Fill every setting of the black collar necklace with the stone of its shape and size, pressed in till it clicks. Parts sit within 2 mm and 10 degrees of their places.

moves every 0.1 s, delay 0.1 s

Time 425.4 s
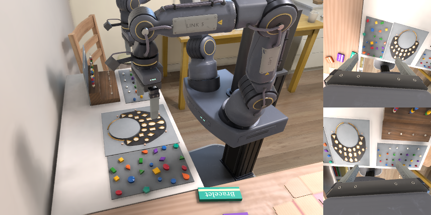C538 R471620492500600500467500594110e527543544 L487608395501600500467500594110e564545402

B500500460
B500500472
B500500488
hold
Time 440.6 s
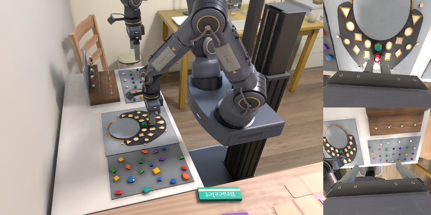C538 R472620501500600500475500597110e532543548 L492672445500600500476500597018e534552419

L501503500
L501505500
L501508500
L501511500
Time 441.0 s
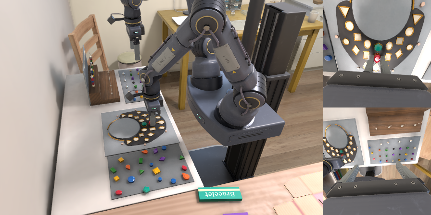C538 R472620501500600500475500597110e532543548 L492673445500600499476501597018e533553419

L501514500
L501514500
hold
hold
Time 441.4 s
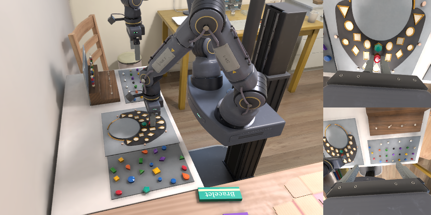C538 R472620501500600500475500597110e532543548 L492673445500600500476500597018e533553419

L501506500500500499513
L501501500
L501499500
hold
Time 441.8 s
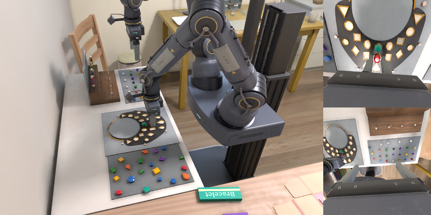C538 R472620501500600500475500597110e532543548 L492673445501600500476501597031e533553419

hold
L501499500
L501493500
L501487499
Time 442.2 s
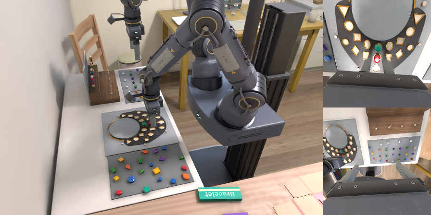C538 R472620501500600500475500597110e532543548 L492673445501600500476501597031e533553419

L504484494500502500500
L507484487500504500500
L513489474500509500500
L518495462500513500500
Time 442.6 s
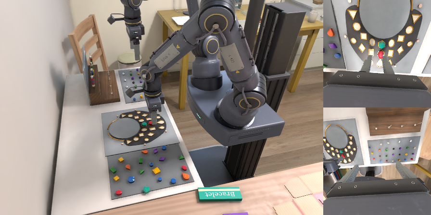C538 R472620501500600500475500597110e532543548 L493666441501600500481501598031e538550416

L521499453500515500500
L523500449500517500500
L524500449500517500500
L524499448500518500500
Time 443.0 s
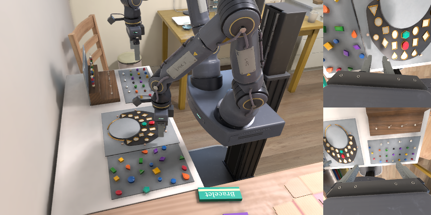C538 R472620501500600500475500597110e532543548 L504666417500600500507500600031e553548402

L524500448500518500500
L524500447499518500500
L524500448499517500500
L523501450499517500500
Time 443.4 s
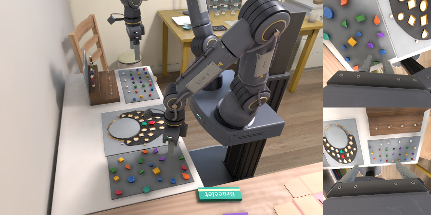C538 R472620501500600500475500597110e532543548 L514666394500600500533500594031e564547395

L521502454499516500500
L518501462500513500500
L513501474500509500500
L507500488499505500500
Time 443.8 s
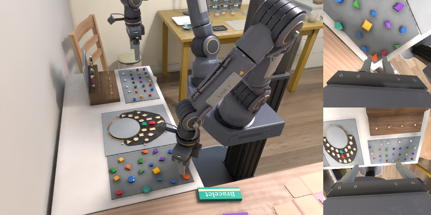C538 R472620501500600500475500597110e532543548 L521667378500600500551500586031e570548392

L502500496
hold
hold
L501499501
hold
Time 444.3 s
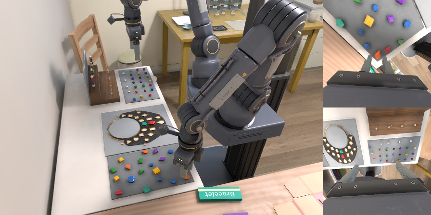C538 R472620501500600500475500597110e532543548 L522667376500600500552500585031e570548392

L501502501500501500500
L501505501
L501508501500501500500
L500509501500501500500
L500509501
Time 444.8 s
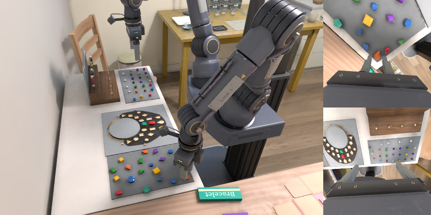C538 R472620501500600500475500597110e532543548 L522670377500600500553500585031e567549390

L501509500
L501506500
L501503501
hold
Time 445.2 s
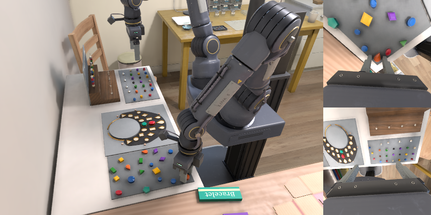C538 R472620501500600500475500597110e532543548 L522673377500600500554500584031e565550389

hold
hold
L500499500500500500469
hold
L501500500
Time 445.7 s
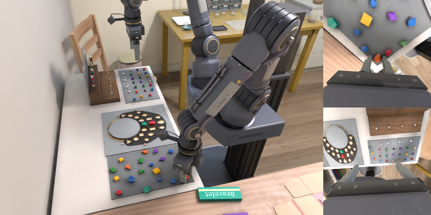C538 R472620501500600500475500597110e532543548 L522673377500600500554500584031e565551389

hold
hold
hold
hold
hold
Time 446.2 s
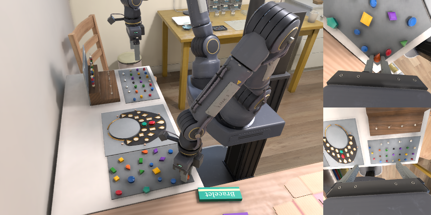C538 R472620501500600500475500597110e532543548 L522674377500600500554500584020e565551389

hold
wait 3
L501493501
L500486502
L499482507500498500500
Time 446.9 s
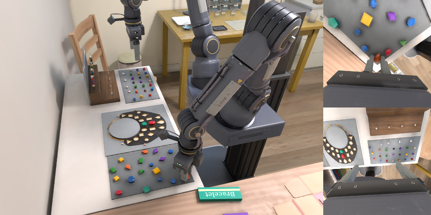C538 R472620501500600500475500597110e532543548 L522672377500600500554500584019e566550389

L496483515500494500500
L492489529500488500500
L489496541500482500500
L486499550500478500500
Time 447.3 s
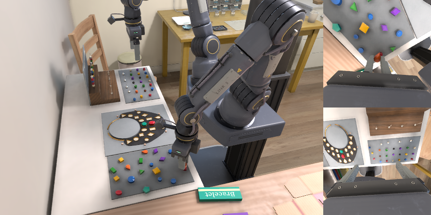C538 R472620501500600500475500597110e532543548 L518666389500600499538500593019e568547394

L485499554501476500500
L485499555501476500500
L485499556500476500500
L484500556500475500500
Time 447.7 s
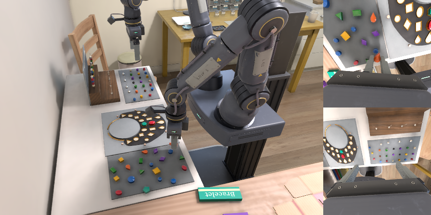C538 R472620501500600500475500597110e532543548 L511666413501600499503501600019e559546400

L484500555501475501500
L484500556501475501500
L485501553501476500500
L488504546501479500500
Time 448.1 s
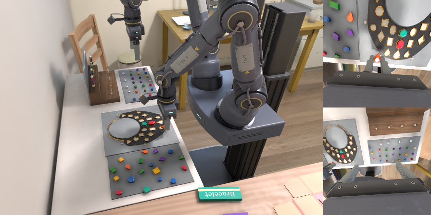C538 R472620501500600500475500597110e532543548 L505666434501600499471501596019e550547409

L490507537501483501500
L494509522500490501500
L498509509500496500500
L500507502501498500500
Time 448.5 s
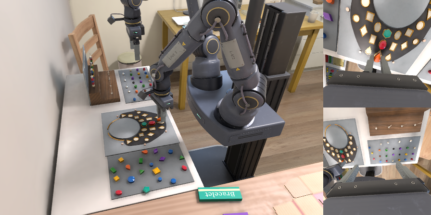C538 R472620501500600500475500597110e532543548 L502670447501600499452501588019e541548420

L501505500
L501502500
hold
hold
L501501500
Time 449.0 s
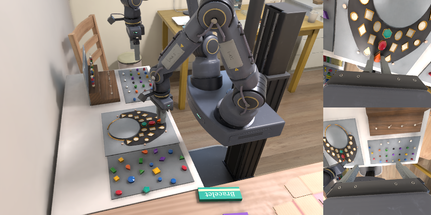C538 R472620501500600500475500597110e532543548 L501672447501600500451500587019e539549421

L500502500500501500500
L501502500
L501503500
L501505500
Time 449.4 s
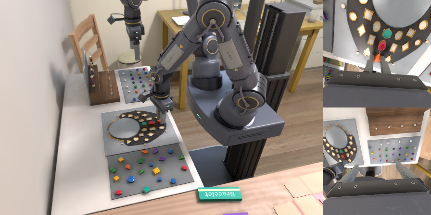C538 R472620501500600500475500597110e532543548 L501673448501600500452500588019e538550421

L501507500
L501510500
L501513500
L501513500
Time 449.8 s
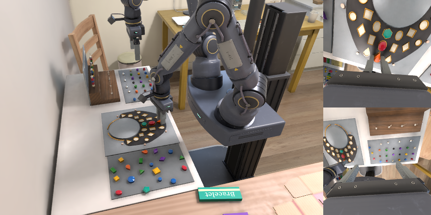C538 R472620501500600500475500597110e532543548 L501673448501600500452500588020e537550422

hold
hold
L501506500500500500510
L501500500500500500507
L501499500
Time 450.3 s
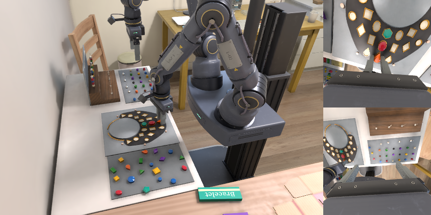C538 R472620501500600500475500597110e532543548 L501673447501600500452500588022e537550422

hold
hold
L501498500
L501493500
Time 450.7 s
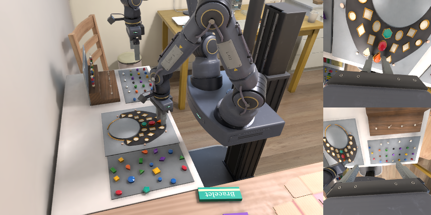C538 R472620501500600500475500597110e532543548 L501673448501600500452500588026e537550422

L500488499
L498484493500501500500
L495483485500503500500
L490489472500506500500
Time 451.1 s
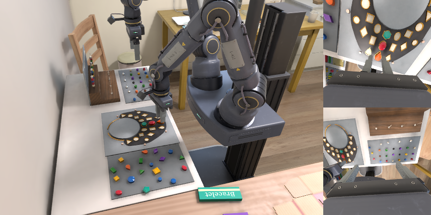C538 R472620501500600500475500597110e532543548 L500667445501600500454500589026e542548418

L485496458500508500500
L481499449500510500500
L480500446500511500500
L479500444500511500500
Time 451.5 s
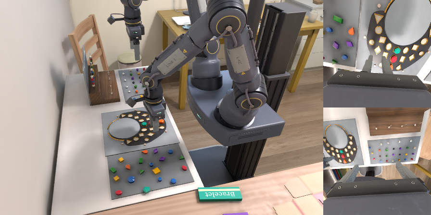C538 R472620501500600500475500597110e532543548 L493666427501600500465500594026e543549410

L479500443499511500500
L479499444499511501500
L479499444499511501500
L479500445500511500500
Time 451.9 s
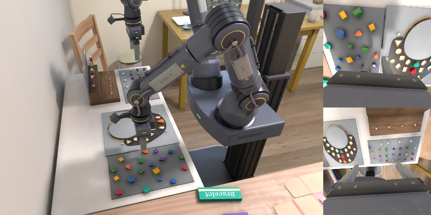C538 R472620501500600500475500597110e532543548 L483666402501600500481500598026e542554399

L479500444500511500500
L479500444499511501500
L480501446499511501500e490524477
L481502451499510500500
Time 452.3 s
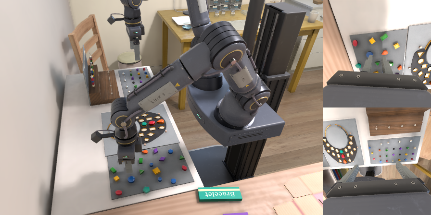C538 R472620501500600500475500597110e532543549 L473666375501600500499500600026e537565387

L484502459500508500500
L490500475500506501500
L496500487
L499499495499501500500
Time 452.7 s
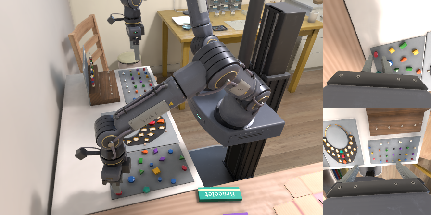C538 R472620501500600500475500597110e532543549 L468667362500600500508499600026e534572382

hold
L500499501
hold
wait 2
L501499501
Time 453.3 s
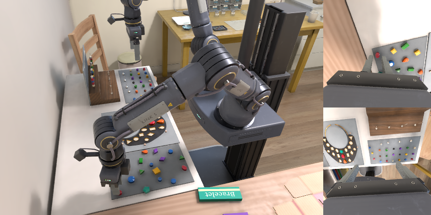C538 R472620501500600500475500597110e532543549 L467667361501600500509500600026e534572382

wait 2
L501501501
L501504501
L501508501
L501510501
